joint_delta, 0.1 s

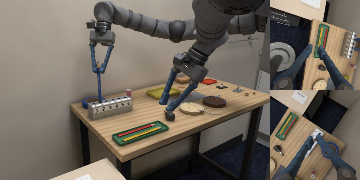R joints 73 34 -50 59 -136 115 -94, 692 -267 202, 10 41 -91, 97 -25 0, 11. L joints 101 11 -108 122 -144 93 -55, 440 -41 144, 44 -7 -89, 52 -79 32, 19. Camera 553 630 428, -1 -94 -33, -100 1 0

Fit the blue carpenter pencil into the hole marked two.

R500497497499497497502489
